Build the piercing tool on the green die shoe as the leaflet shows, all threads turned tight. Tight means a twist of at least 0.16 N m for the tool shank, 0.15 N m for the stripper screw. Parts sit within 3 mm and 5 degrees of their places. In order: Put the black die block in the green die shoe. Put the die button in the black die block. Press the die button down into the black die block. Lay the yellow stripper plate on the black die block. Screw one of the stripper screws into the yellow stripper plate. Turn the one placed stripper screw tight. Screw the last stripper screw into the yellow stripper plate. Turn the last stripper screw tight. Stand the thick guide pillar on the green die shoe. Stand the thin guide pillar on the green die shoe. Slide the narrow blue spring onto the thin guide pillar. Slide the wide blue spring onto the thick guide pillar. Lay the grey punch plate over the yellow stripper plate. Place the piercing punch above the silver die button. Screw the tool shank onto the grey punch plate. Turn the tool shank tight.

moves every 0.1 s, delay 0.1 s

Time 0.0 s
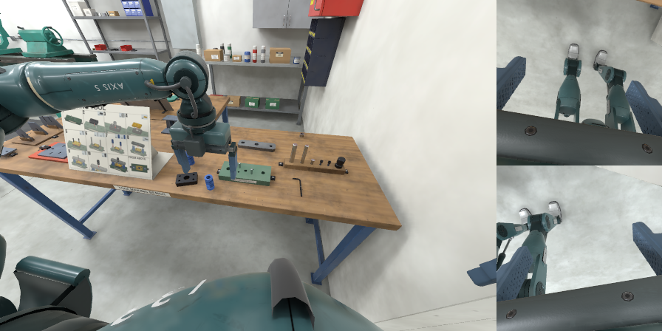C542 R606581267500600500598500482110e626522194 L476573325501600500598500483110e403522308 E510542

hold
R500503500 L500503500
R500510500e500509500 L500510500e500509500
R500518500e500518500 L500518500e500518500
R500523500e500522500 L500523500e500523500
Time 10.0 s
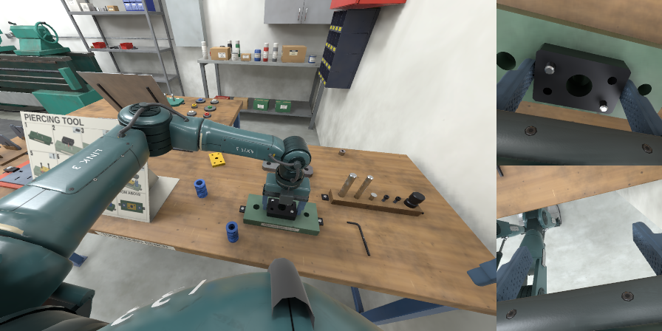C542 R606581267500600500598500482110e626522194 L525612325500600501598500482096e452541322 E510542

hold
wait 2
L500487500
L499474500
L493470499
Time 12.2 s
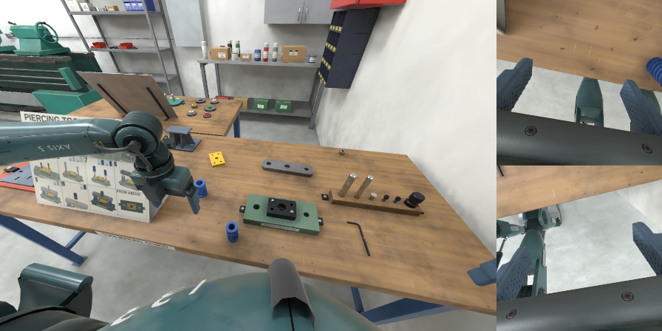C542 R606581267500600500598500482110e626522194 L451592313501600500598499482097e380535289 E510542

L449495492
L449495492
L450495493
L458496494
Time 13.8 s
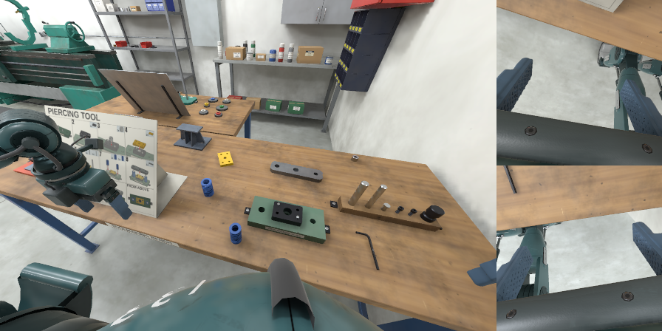C542 R606581267500600500598500482110e626522194 L415589308500600500598500482097e367543250 E510542

B517477571
B518477572
B517478568
B515479563
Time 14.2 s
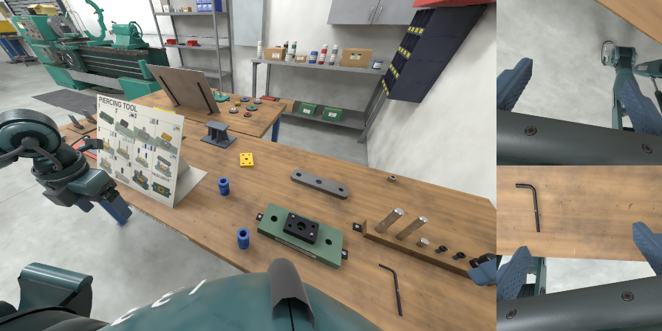C542 R606581267500600500598500482110e626522195 L415589308500600500598500482097e366543250 E510542

B513482553
B510487541
B506491528
B503496513
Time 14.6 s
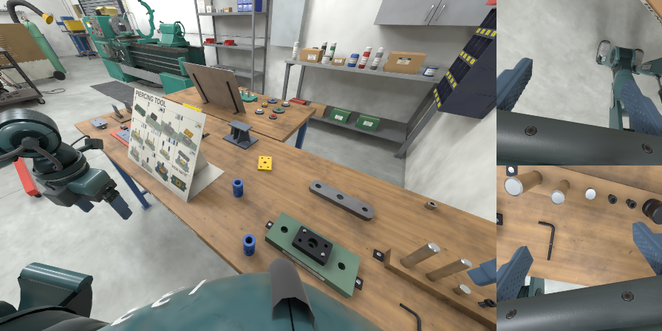C542 R606581267500600500598500482110e626522195 L414589308500600500598500482097e366543250 E510542

hold
hold
hold
hold
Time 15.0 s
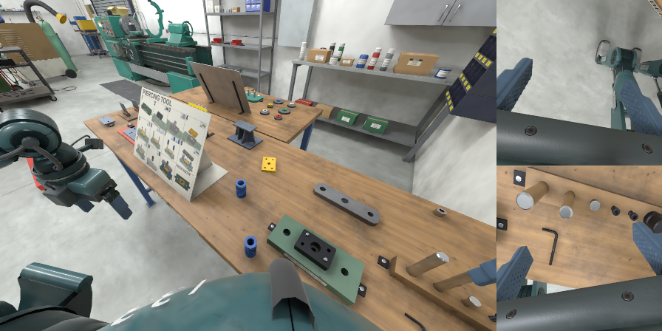C542 R606581267500600500598500482110e626522194 L415589308500600500598500482097e367543250 E510542

hold
R507502509500503500460
R515505519500506500460
R524508530500510500460
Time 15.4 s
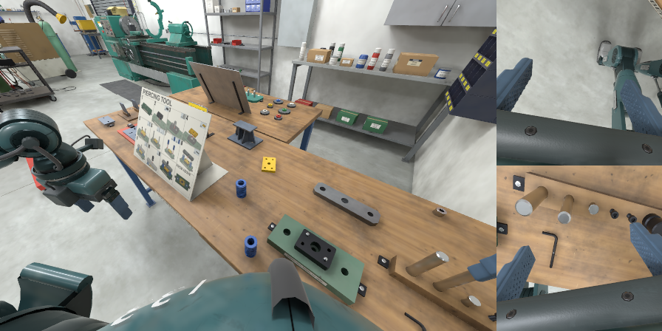C542 R609581270500600500598500479100e627523196 L415589308500600500598500482097e367543251 E510542

R529510536500512500460
R531513539500513500460
R531516539500513500464
R531518538500512500500
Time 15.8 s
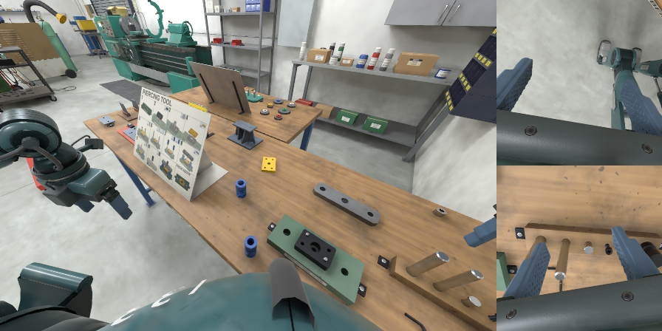C542 R621586285499600500592501462064e632534209 L415589308500600500598500482097e367543251 E510542

R531518538500512499500
R530518538501513499500
R530519538501513499500
R531519538500513499500
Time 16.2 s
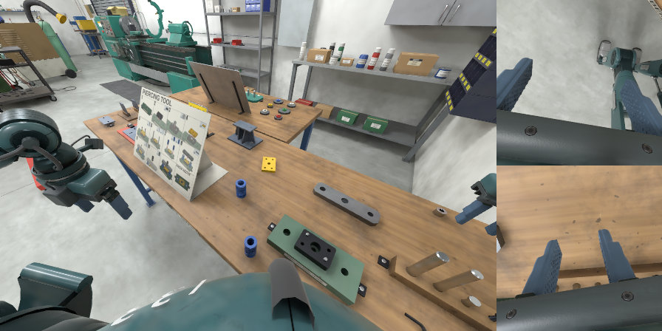C542 R634594301499600500584501445042e634550225 L415589308500600500598500482097e366543250 E510542

R531519538500512499500
R530519539501512499500
R529518537501512499500
R525515531501510499500
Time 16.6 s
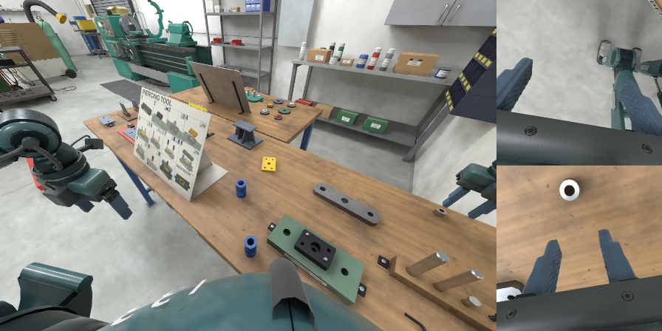C542 R647603318499600500572500431042e629559244 L415589308500600500598500482097e366543251 E510542

R519510523501507499500
R510505513500504499500
R504501505
hold
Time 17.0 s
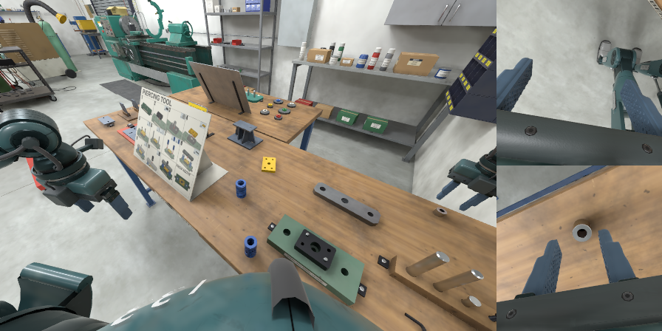C542 R654607326499600499565500424042e624560257 L415589308500600500598500482097e366543250 E510542

hold
R499505498
R499511497501500500500
R499516496
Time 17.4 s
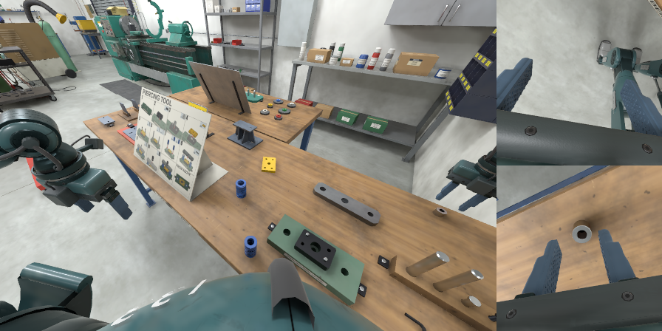C542 R654608325500600499565500424042e624560257 L415589308500600500598500482097e367543251 E510542

R498518497
R499516498
R500512499
R500507500
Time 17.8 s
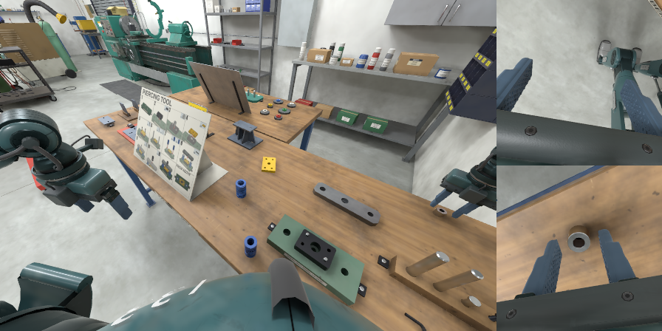C542 R653615324500600500565500424042e624563255 L415589308500600500598500482097e367543251 E510542

R499504500
hold
R500501500
R501500500500500500472
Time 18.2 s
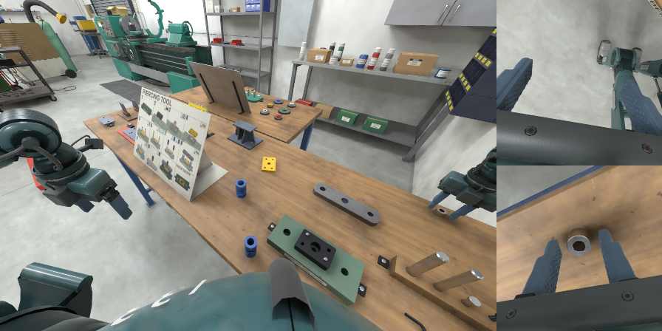C542 R653617324500600500565500424042e624564255 L415589308500600500598500482097e367543251 E510542

hold
hold
hold
hold
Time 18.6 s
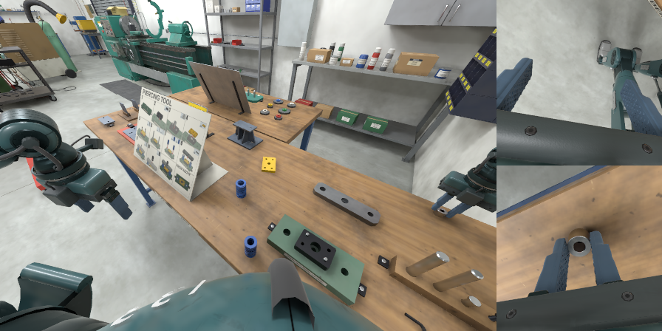C542 R653617324500600500565500424025e624563255 L415589308500600500598500482097e367543251 E510542

hold
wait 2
Re502496499
Re504490498
R500500500e504489498
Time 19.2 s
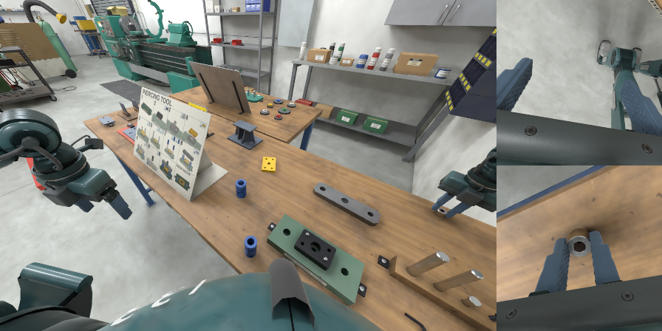C542 R653617324500600500566500424024e624563255 L415589308500600500598500482097e367543251 E510542

Re504488498
Re504487499
Re503488499
Re503487500
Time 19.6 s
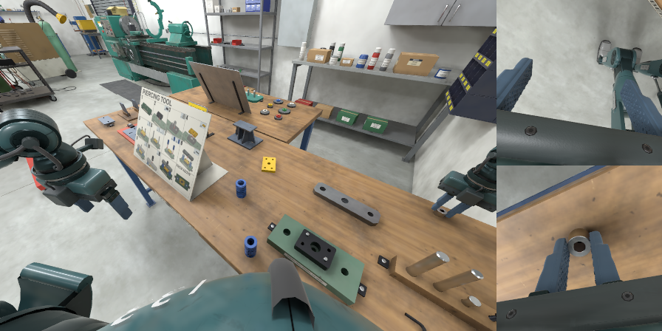C542 R653617324500600500565500424024e626557254 L415589308500600500598500482097e367543251 E510542

R500500501e502486500
Re501489500
Re501487500
R500500500
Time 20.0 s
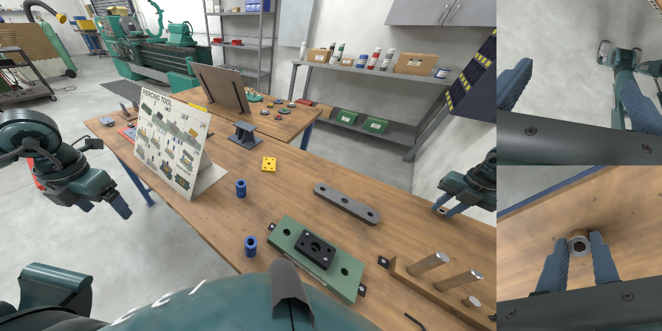C542 R653617324500600500565500424024e627552254 L415589308500600500598500482097e367543251 E510542

Re501488502
hold
hold
hold
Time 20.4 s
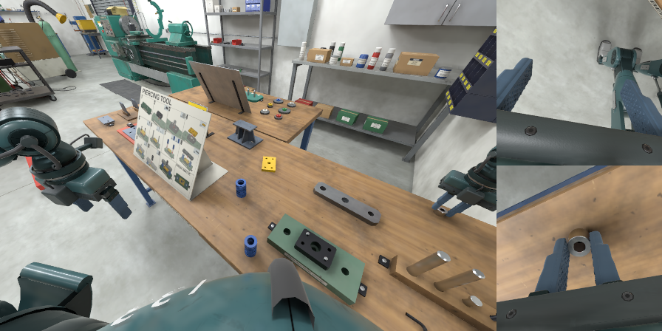C542 R653616324500600500565500424024e628547255 L415588308500600500598500482097e367543251 E510542

hold
R500496500
R499490500
R493482498
R484477495500498500500
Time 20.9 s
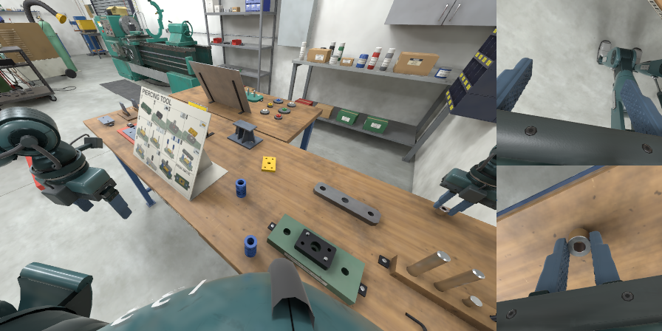C542 R652613324500600500565500424024e628546254 L415588308500600500598500482097e366543251 E510542

R470481491500495500500
R457489488500492500500
R449494487500491500500
R447495486500491500500
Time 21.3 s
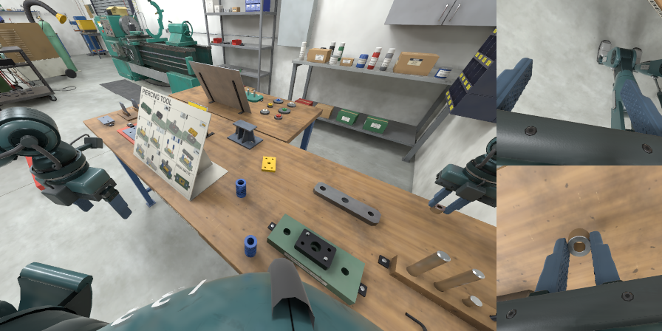C542 R638606320501600501572500430024e631543246 L415588308500600500598500482097e366543251 E510542

R446495485499491500500
R446495485499491501500
R445495486499491501500
R445496486500491500500
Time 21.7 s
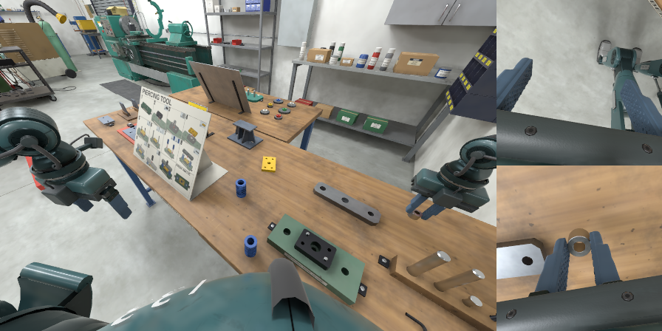C542 R614604314501600500580500441024e632543241 L415588308500600500598500482097e367543251 E510542

R446496486500491500500e499496506
R446495486499491501500
R446495486499491501500
R446495485500491500500
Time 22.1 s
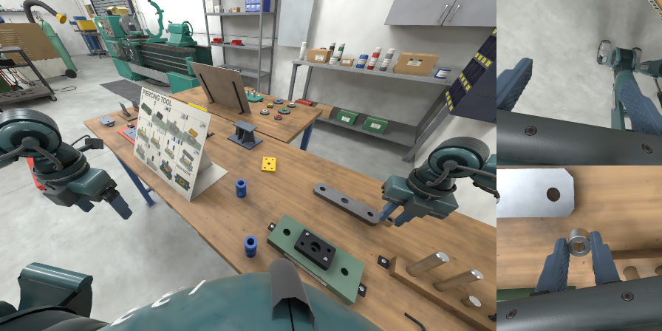C542 R591603308500600500588500452024e632542244 L415589308500600500598500482097e366543251 E510542

R446495486500491500500
R446495486500491501500
R446495486500492501500
R447495486499492500500e481498538
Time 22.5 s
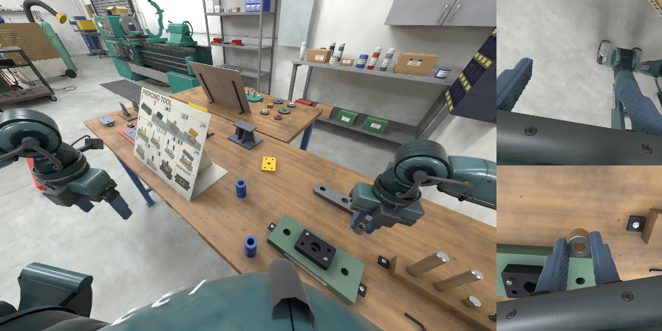C542 R567600301500600501593500464024e628543254 L415589308500600500598500482097e367543251 E510542

R448495486499491500500e477496540
R452496487500492500500e476497537
R465501491500494501500
R480505495500496501500
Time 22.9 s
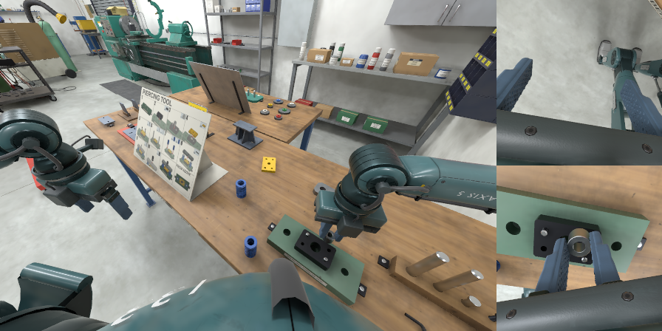C542 R546599295501600500597499476024e619542271 L415589308500600500598500482097e367543251 E510542

R492505498
hold
hold
hold
R500501500
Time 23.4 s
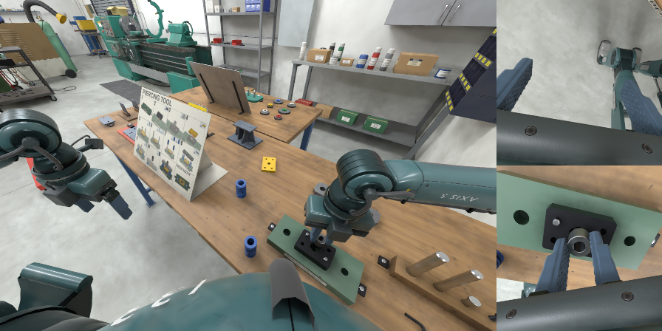C542 R542600295500600500598500478024e615543275 L415589308500600500598500482097e367543251 E510542

R499503499
R499504498
R499505498
R499505498
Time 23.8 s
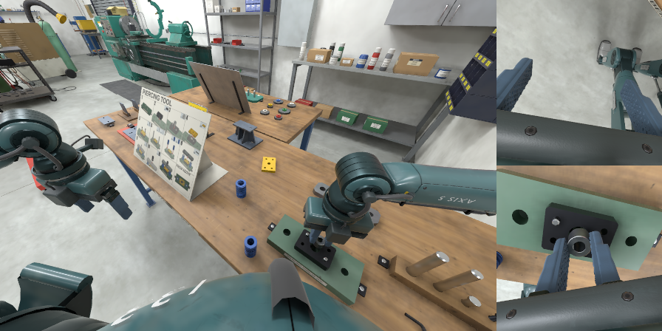C542 R542602294500600500598500478024e615544275 L415589308500600500598500482097e367543251 E510542

R498505498
R499505499
R499506499
R500506500
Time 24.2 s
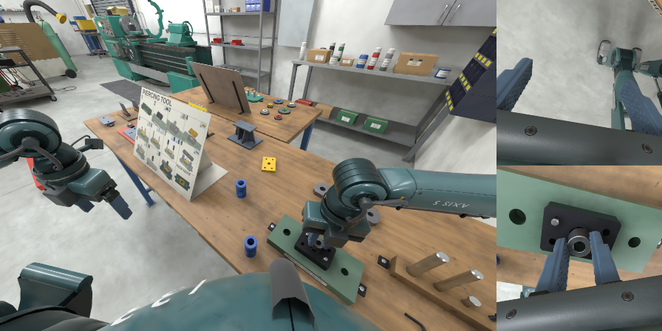C542 R541604294500600500598500478024e615545275 L415589308500600500598500482097e367543251 E510542

R500505500
R500505500
R500507500
R501508500
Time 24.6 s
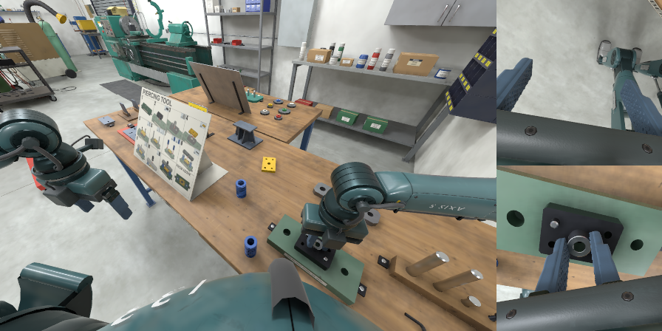C542 R541606294500600501598500478024e615546276 L415589308500600500598500482097e367543251 E510542

R501509500
R501508500
R501507500
hold
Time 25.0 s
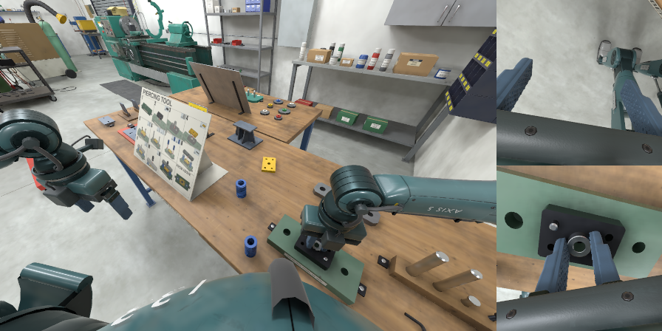C542 R541607294500600501598501478024e615547275 L415589308500600500598500482097e367543251 E510542

hold
hold
R501504500499500499511
R501503500
R500496500
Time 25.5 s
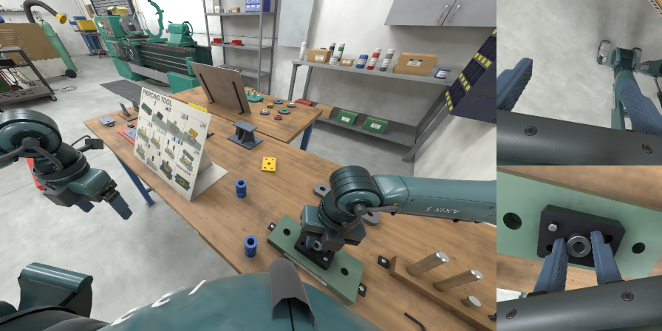C542 R542608294501600500598499478030e614547276 L415589308500600500598500482097e367543251 E510542

R499490500
R499491500
R500496499
R500499500
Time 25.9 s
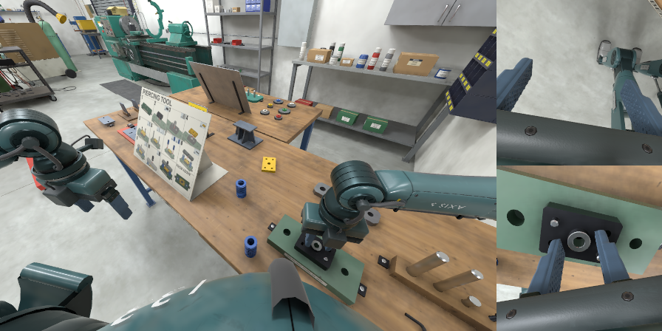C542 R541605293500600500598500478035e614546276 L415589308500600500598500482097e367543251 E510542

hold
R500500500500500500478
hold
hold
hold
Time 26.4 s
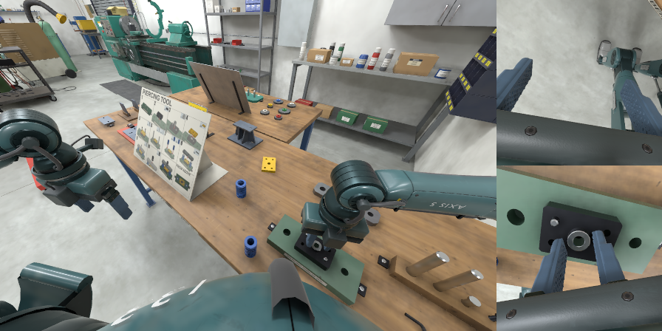C542 R541605293500600500598500478025e614546276 L415589308500600500598500482097e367543251 E510542

hold
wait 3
R500501500
R500504500
R500506500
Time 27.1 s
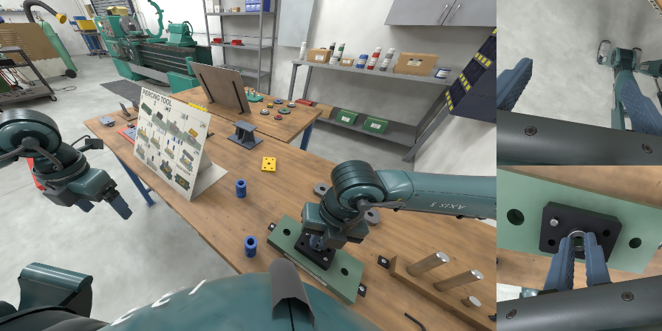C542 R541605293500600500598500478013e614546276 L415589308500600500598500482097e367543251 E510542

R500506500
R500508500
R500510500
R500511500
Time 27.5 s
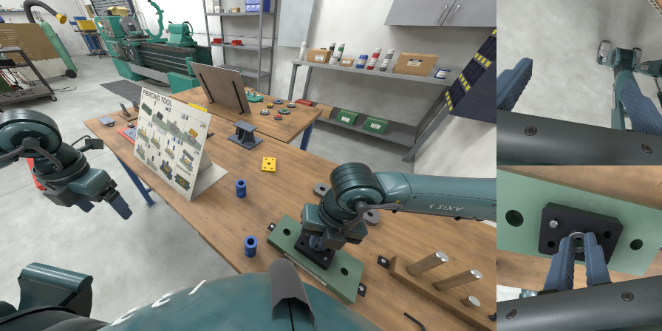C542 R541606294500600500598500478013e614547276 L415589308500600500598500482097e367543251 E510542

R500511500
R500510500
R500511500
R500512500
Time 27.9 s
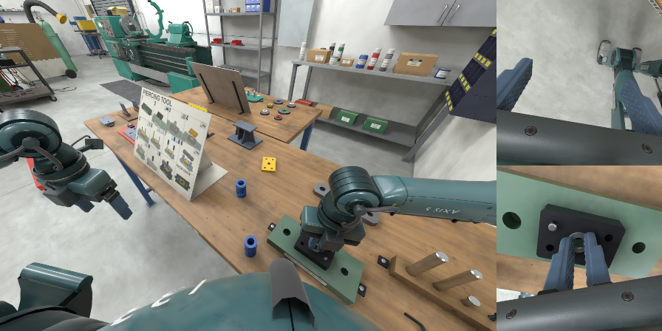C542 R541608294500600500598500478013e614548276 L415589308500600500598500482097e367543251 E510542

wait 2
R500501500
R501490501500501500500
R502481505500503500500
R505478510500506500540
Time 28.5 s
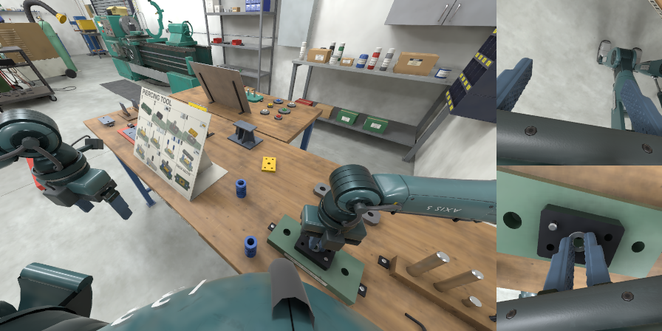C542 R541606293500600500597500478013e614547275 L415589308500600500598500482097e366543250 E510542

R511487522500513500540
R516498533500521500540
R518504538500525500540e501497499
R519506540500525500540
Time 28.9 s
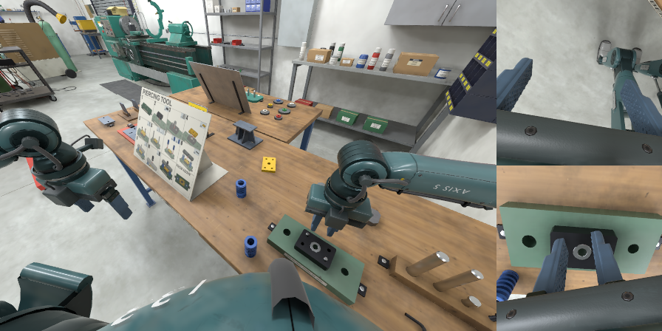C542 R546601303500600500591500459032e616544274 L415589308500600500598500482097e367543251 E510542

R519505541501525500540
R519506540501526500540
R520506540500526500540
R519506541500525500540
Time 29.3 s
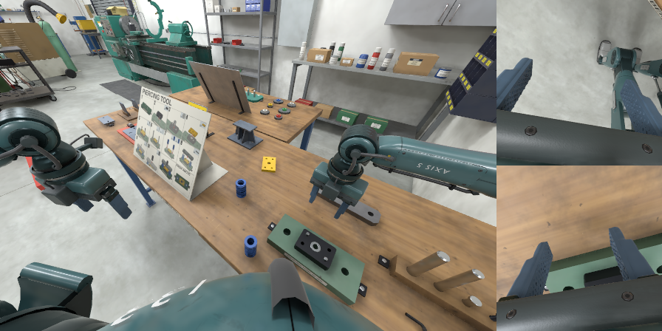C542 R554603320500600500569500428068e615544275 L415588308500600500598500482097e366543251 E510542

R519506541501525499533
R519506540501525499500
R519506540500525500500
R519506541500525500500
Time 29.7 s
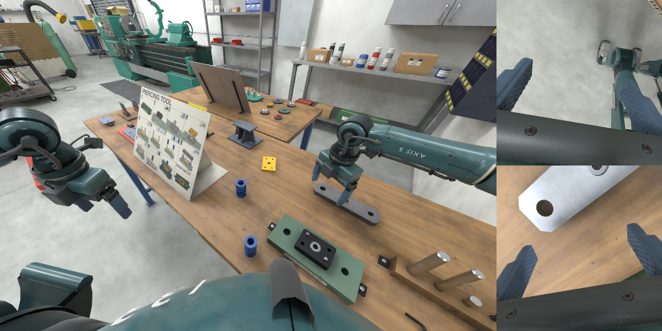C542 R563605338500600499537499407104e610545280 L415588308500600500598500482097e367543251 E510542

R519506541501526500500
R518505539501525500500
R515505532501520500500
R511504524501515499500
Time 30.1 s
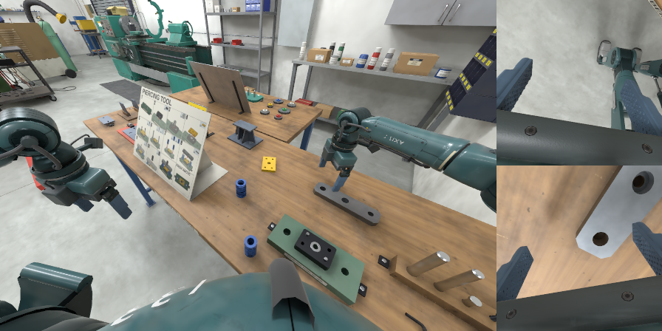C542 R571608355500600499499499400110e602547287 L415589308500600500598500482097e367543251 E510542

R505502513501508499500
R501500505
hold
hold
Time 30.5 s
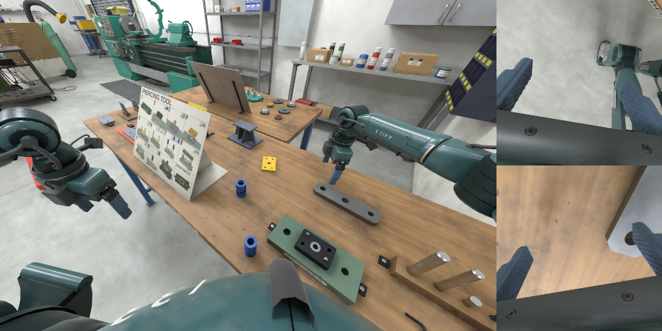C542 R574609362500600500485500401110e596547290 L415589308500600500598500482097e367543251 E510542

hold
B500503500
B501508500
B503513500
R499500500 B504518500
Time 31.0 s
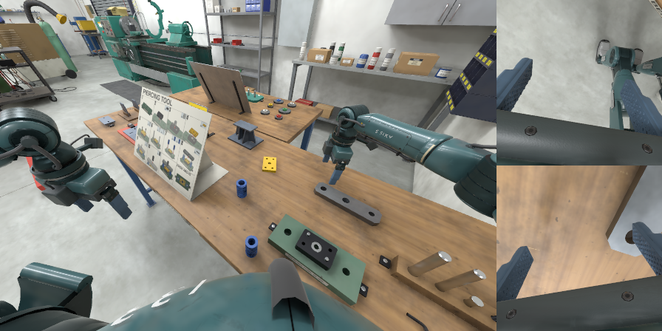C542 R574609362500600500485500401110e596547291 L414588308500600500598500482097e366543251 E510542

B505522500
B505526500
B506530500
B506533500
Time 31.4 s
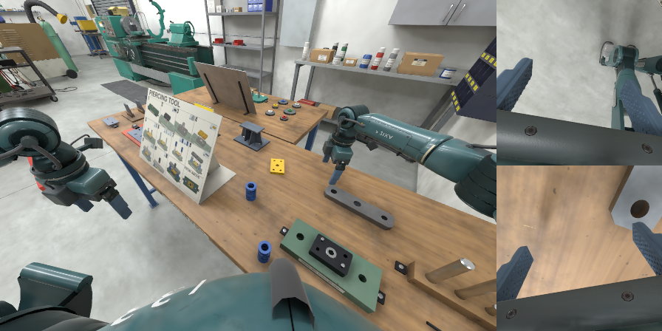C542 R574609362500600500485500401110e596547290 L415588308500600500598500482097e366543251 E510542

B507535500
B507536501
B507536501
B507536500
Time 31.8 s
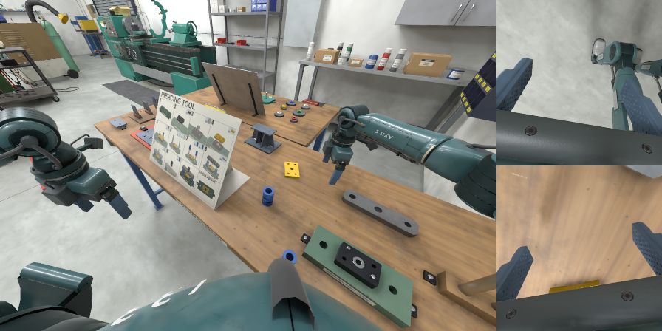C542 R574609362500600500485500401110e597547290 L415589308500600500598500482097e366543251 E510542

B507535500
B507533500
B506531500
B506528500
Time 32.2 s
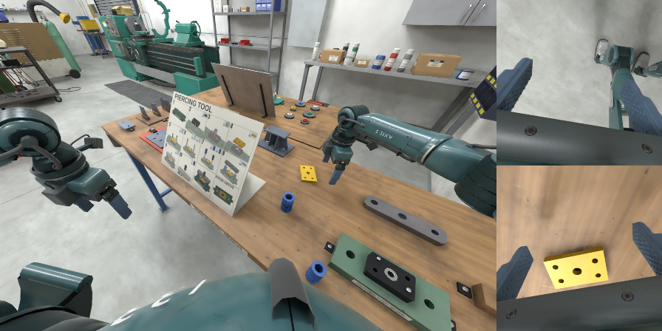C542 R574609362501600500485500401110e597547290 L415589308500600500598500482097e367543251 E510542

B505524500
B504520500
B503516500
B502511500
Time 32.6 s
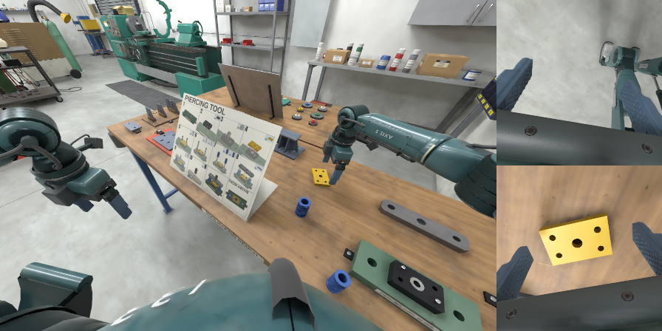C542 R574609362501600500485500401110e597547290 L415589308500600500598500482097e367543250 E510542

hold
hold
hold
hold
